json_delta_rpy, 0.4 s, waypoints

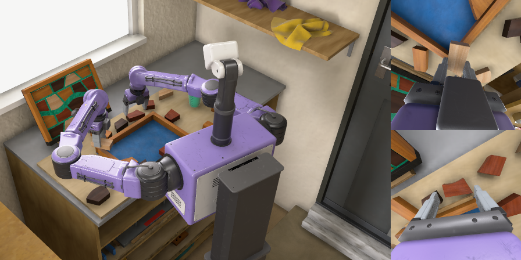R 688 -20 75, 22 0 -97, -3 -100 0, 83. L 551 214 99, 1 0 -100, -67 74 0, 38. Base. Camera -858 768 1457, 61 -45 -65, -55 -83 5

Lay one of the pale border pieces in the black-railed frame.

{"right": {"position": {"x": 0.2, "y": -0.1, "z": 0.3}, "rotation": {"roll": 0.1, "pitch": -0.1, "yaw": 0.0}}, "left": {"position": {"x": -103.5, "y": -114.0, "z": -1.6}, "rotation": {"roll": -0.1, "pitch": 0.7, "yaw": 46.3}, "grip": 0.38}}
